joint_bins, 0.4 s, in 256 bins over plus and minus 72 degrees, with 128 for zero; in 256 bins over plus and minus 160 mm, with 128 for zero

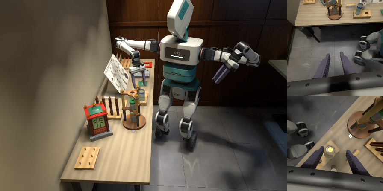R joints 110 68 -105 128 -82 76 2, 382 -228 197, 12 18 -98, 84 -54 0, 80. L joints 111 91 -75 112 -59 97 -28, 361 350 367, 25 -43 -87, -87 -50 0, 36. Torso joints 339. Base. Camera 1631 458 1060, -73 -38 -56, -45 89 -3

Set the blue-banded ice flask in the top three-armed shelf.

121 143 125 137 124 122 104 159 128 128 128 128 128 128 128 72 128 128 128 128
